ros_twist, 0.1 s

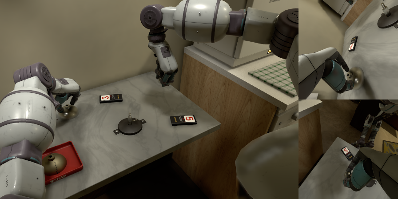R 739 -497 128, 32 -14 -94, -88 33 -34, 10, tips 21 36 153, 23 77 155, 9 55 79. L 990 -205 43, 36 -4 -93, -6 100 -7, 20, tips 21 -30 153, 22 -86 154, 9 -55 93. Camera 244 200 640, 51 -64 -58, -77 -64 2

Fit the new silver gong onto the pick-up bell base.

right_twist: {linear: {x: 0.000, y: 0.000, z: 0.000}, angular: {x: 0.00, y: 0.00, z: 0.00}}
right_gripper: {position: 0.000}
right_thumb: {thumb_x: 0.000, thumb_y: 0.000, thumb_z: 0.000}
right_index: {index_x: 0.000, index_y: 0.000, index_z: 0.000}
right_middle: {middle_x: 0.000, middle_y: 0.000, middle_z: 0.000}
left_twist: {linear: {x: -0.010, y: -0.002, z: 0.019}, angular: {x: 0.00, y: 0.00, z: 0.00}}
left_gripper: {position: 0.017}
left_thumb: {thumb_x: 0.004, thumb_y: -0.034, thumb_z: 0.000}
left_index: {index_x: 0.000, index_y: 0.040, index_z: 0.000}
left_middle: {middle_x: 0.000, middle_y: 0.000, middle_z: 0.000}
